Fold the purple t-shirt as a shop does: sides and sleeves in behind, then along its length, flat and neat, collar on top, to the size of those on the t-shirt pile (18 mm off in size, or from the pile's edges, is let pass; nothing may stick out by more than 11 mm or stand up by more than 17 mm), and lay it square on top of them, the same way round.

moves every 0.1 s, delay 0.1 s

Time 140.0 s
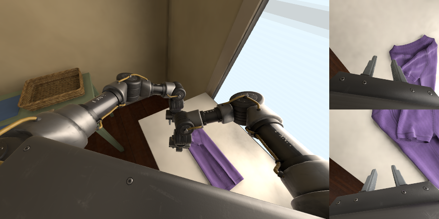C554 R518674302499600508600501494041e572580310 L517673343500600493600500494040e462581338 E514554

R487500498500498499500
hold
hold
hold
hold
B500500496
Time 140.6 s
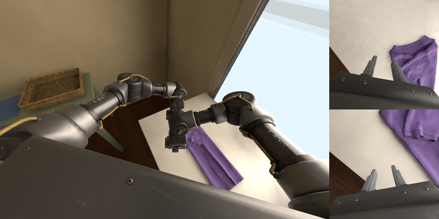C554 R515674302500600508600500496041e568580310 L516673343499600493600500495040e462581338 E514554

B500500487
B500500476
L502500500 B500500467
B500500458
L502500499 B500500449
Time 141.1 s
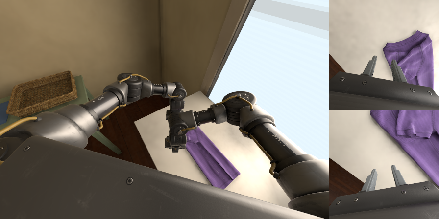C554 R515674302500600508600500496041e568580310 L517673343499600493600500495040e463581338 E514554

L501499499 B500500441
R501499499 B500500435
B500500429
L501500500 B500500422
B500500419
